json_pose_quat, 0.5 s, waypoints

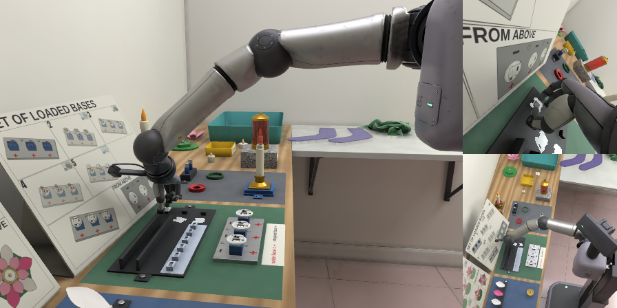R 586 -241 10, 0 0 -100, 0 -100 0, 9, tips 15 24 90, 15 54 91, 6 36 62, -8 34 55. Base. Camera 304 532 353, 16 -96 -25, -99 -16 -1
{"arm": {"position": [0.586, -0.241, 0.010], "rotation": [0.002, 1.000, 0.002, 0.000], "gripper": 0.009, "thumb": [0.015, 0.024, 0.090], "index": [0.015, 0.054, 0.091], "middle": [0.006, 0.036, 0.062], "ring": [-0.008, 0.034, 0.055]}, "base": [0.000, 0.000, 0.000]}

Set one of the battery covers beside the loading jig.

{"arm": {"position": [0.586, -0.241, 0.009], "rotation": [0.000, 1.000, -0.005, 0.002], "gripper": 0.000, "thumb": [0.014, 0.027, 0.089], "index": [0.015, 0.051, 0.090], "middle": [0.006, 0.036, 0.058], "ring": [-0.008, 0.034, 0.053]}}
